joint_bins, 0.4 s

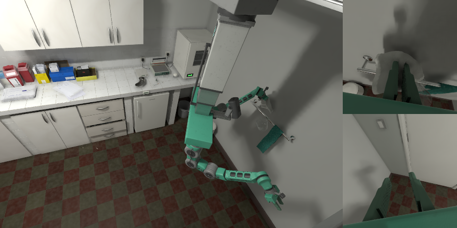R joints 20 10 64 60 19 -95 -144, 634 -503 350, 71 -42 -56, -51 -86 0, 39. L joints 23 49 44 38 146 90 -20, 713 575 440, 71 44 -56, 52 -85 -1, 9. Torso joints 407. Base. Camera -174 -987 1512, -4 69 -72, 98 18 12

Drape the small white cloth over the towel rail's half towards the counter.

128 128 128 128 128 128 128 97 130 123 112 128 139 101 139 11 128 128 128 128
